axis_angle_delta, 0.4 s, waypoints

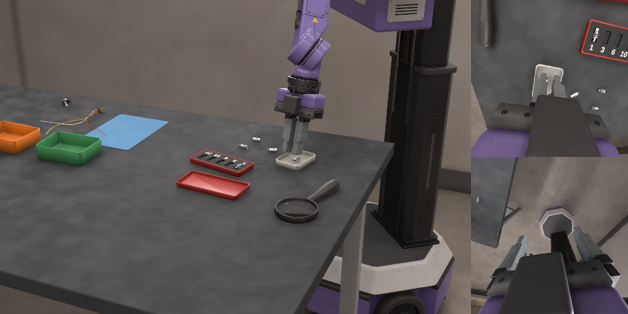R 422 40 309, 0 0 -100, 0 -100 0, 94. L 476 522 39, 20 16 -97, 64 -77 0, 14. Camera 943 1837 628, -23 -89 -40, -97 25 0

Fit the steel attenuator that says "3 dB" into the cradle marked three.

right position: 0.0 0.0 0.0
left position: 9.4 1.1 2.3; rotation: 0.41 -0.88 -0.24 0.4
